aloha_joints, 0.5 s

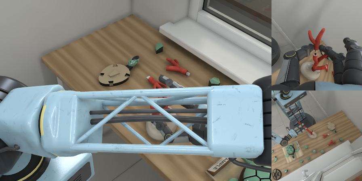R joints 70 67 38 111 15 76 -95, 456 -92 191, -22 96 -15, 72 26 65, 14, tips 0 -21 176, 30 94 177, 0 16 177, -30 94 176. Torso joints 559. Base. Camera -104 -457 945, 55 45 -71, 64 -77 1
[1.216, 1.168, 0.669, 1.936, 0.265, 1.327, -1.657, 0.09, 0.000, -0.021, 0.176, 0.030, 0.094, 0.177, 0.000, 0.016, 0.177, -0.030, 0.094, 0.176, 0.559, 0.000, 0.000, 0.000]

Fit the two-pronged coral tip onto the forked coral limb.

[1.212, 1.219, 0.667, 1.916, 0.276, 1.314, -1.674, 0.00, 0.000, -0.007, 0.170, 0.030, 0.093, 0.177, 0.000, -0.004, 0.168, -0.030, 0.094, 0.176, 0.560, 0.000, 0.000, 0.000]
